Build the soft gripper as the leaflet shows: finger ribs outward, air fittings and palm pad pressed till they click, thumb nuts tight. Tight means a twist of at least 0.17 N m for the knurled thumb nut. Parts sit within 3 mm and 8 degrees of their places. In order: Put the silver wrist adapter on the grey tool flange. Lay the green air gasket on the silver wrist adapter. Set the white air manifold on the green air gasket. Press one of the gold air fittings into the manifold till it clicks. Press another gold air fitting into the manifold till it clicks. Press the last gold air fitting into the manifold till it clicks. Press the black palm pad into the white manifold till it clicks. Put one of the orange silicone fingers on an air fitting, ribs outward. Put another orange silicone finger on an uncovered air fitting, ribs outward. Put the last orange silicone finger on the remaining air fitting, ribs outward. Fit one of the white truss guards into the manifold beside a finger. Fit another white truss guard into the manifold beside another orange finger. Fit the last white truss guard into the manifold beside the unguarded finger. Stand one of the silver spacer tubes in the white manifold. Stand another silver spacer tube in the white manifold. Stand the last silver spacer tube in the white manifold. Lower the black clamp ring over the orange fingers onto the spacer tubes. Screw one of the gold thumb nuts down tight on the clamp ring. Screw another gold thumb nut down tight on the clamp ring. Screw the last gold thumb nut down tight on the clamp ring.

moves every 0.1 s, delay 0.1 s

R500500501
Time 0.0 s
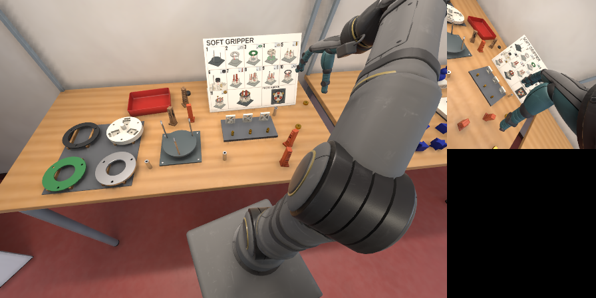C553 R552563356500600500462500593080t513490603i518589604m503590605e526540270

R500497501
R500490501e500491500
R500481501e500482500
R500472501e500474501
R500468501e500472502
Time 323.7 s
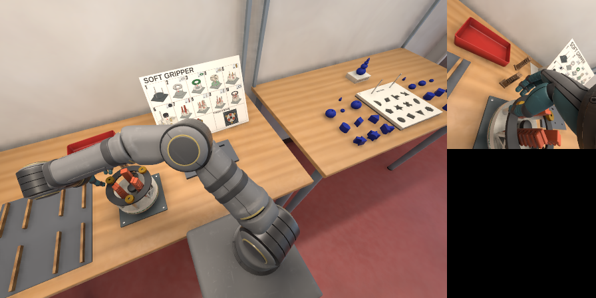C553 R401627317500600500504500600025t514520605i520558605m505559605e479565304

R526499494t498499500
R529500496m499493498
R522500510m499491498
R513500527m499492498
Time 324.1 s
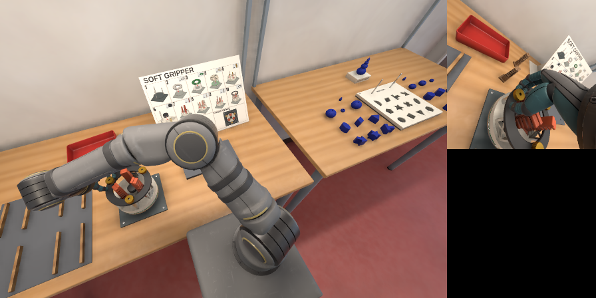C553 R407627315499600501504499600030t513521605i521565606m506563606e484560304

R498500527i498491499m500498500
R486499516i499497500m500501500
R477499507i500500501
R474499505i500501500m500502500
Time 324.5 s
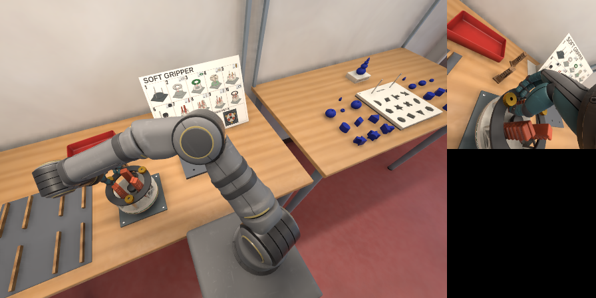C553 R408627322500600500504500600028t509517605i520557605m505557605e485560306

R478500490t509507500e481515496
R488500474t510512499
R504500474t505510499
R517499486t500502499
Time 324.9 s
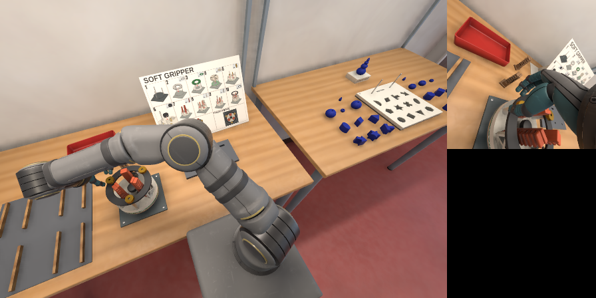C553 R401627319500600500504500600026t513519605i520558605m505559605e479565305

R526499494t498499500m500498500
R529500495m499493499
R523500510m499491498
R513500527t499499500i499493499m499492498
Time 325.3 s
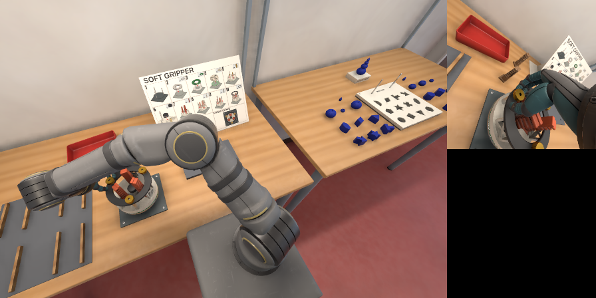C553 R407627315499600501504499600030t513521604i521565606m506563606e484560304

R498500527i499491499m500499499
R487500515i500497500m500501501e490512505
R485500502m500502501
R490500499t504503500i500501500
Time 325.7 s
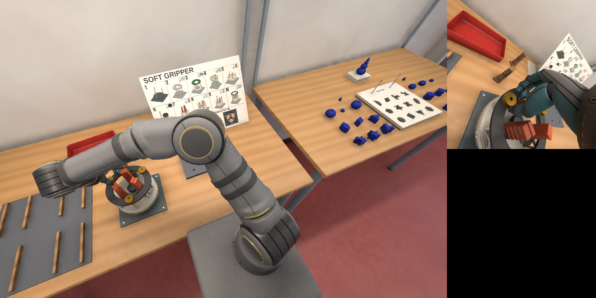C553 R408627321500600500504500600027t509517604i520558605m505557605e485560306

Rt508505500i500501500m500501500
Rt509507500
Rt510508500
Rt509510500
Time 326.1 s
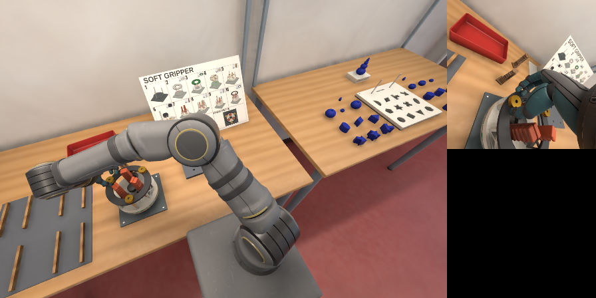C553 R406627321500600500503500600031t509514604i520558605m505558605e483562307

Rt508511499
R497499505t506512499
R490499510t504513498
R484499507t502513498
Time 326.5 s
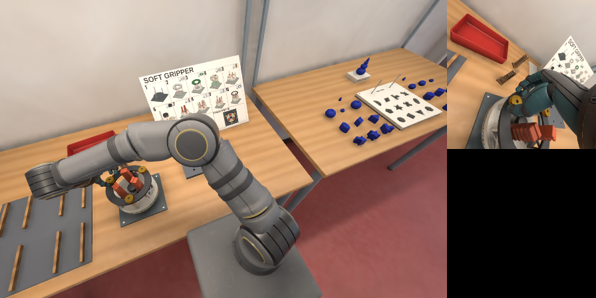C553 R406627321500600500503500600031t516515605i520558605m505559605e483562307

R486500488t500513498
R494500472t498509498
R507500474t496497500
R519499488t496493501
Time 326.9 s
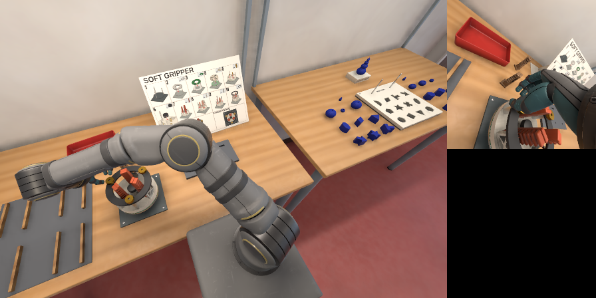C553 R401628317500600500504500600018t517528603i520558605m505559605e479564304

R527500494e519485504
R528500498t498495501m499493499
R521500514m499491498
R511500528i498492499m500493498
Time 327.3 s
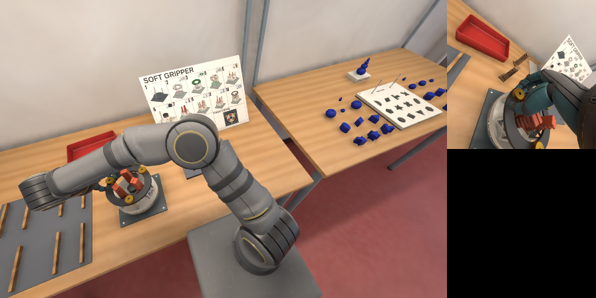C553 R408627315499600501504499600029t513521605i522566606m505560606e485559305

R496500525i498492499m500499500
R483500513i500497500
R475499507i500500501m500502501
R474499503i500501500
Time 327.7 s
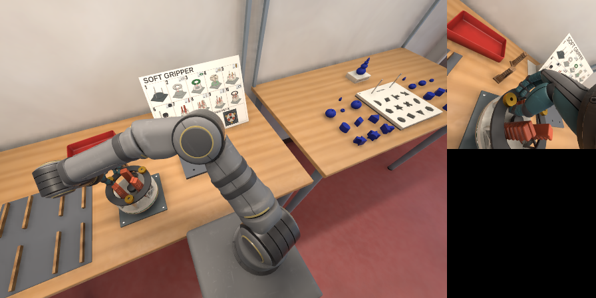C553 R408628322500600500504500600028t508516605i520557605m505557605e485561307

R480500487t509508500i500501500
R492500473t508512499e489505492
R507500475t503507499
R519499488t500501500
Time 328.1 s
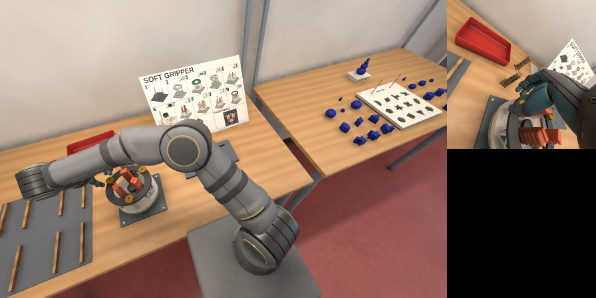C553 R401628318500600500504500600026t514520605i520558605m505558605e479565304

R527500494t498499500
R528500498t498498500m499493498
R521500514m499491498
R511500528i498492499m499493498
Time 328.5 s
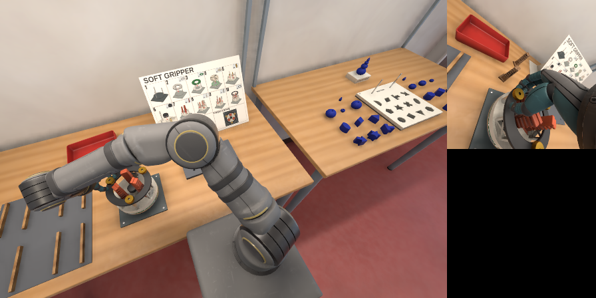C553 R407628315499600501504499600030t513521604i522565606m506562606e484560304

R496500525i498492499m500499500
R483500513i500498499m500502500
R475499507
R474499503t505504500i500501500
